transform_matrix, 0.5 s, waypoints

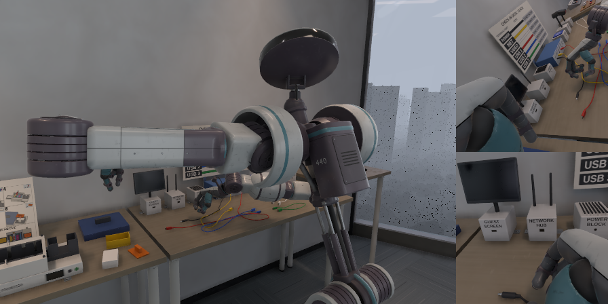R 669 80 856, 9 58 -81, 99 -14 0, 10, tips 24 37 133, 26 79 135, 8 54 93. L 599 486 1085, 15 -10 -98, -60 78 -17, 9, tips 21 -37 153, 23 -79 155, 9 -54 93. Base. Camera -573 737 1425, 81 -55 -18, -56 -83 0
right matrix: 0.112 0.990 0.088 0.669 0.800 -0.142 0.583 0.080 0.589 0.005 -0.808 0.856; gripper: 0.010; thumb: 0.024 0.037 0.133; index: 0.026 0.079 0.135; middle: 0.008 0.054 0.093
left matrix: -0.786 -0.600 0.149 0.599 -0.616 0.782 -0.100 0.486 -0.056 -0.171 -0.984 1.085; gripper: 0.009; thumb: 0.021 -0.037 0.153; index: 0.023 -0.079 0.155; middle: 0.009 -0.054 0.093
base: 0.000 0.000 0.000

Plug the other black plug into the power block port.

right matrix: 0.088 0.994 0.065 0.699 0.807 -0.109 0.580 0.110 0.584 0.001 -0.812 0.823; index: 0.026 0.080 0.135; middle: 0.008 0.055 0.093
left matrix: -0.786 -0.600 0.149 0.599 -0.616 0.781 -0.100 0.486 -0.056 -0.171 -0.984 1.086; thumb: 0.022 -0.037 0.153
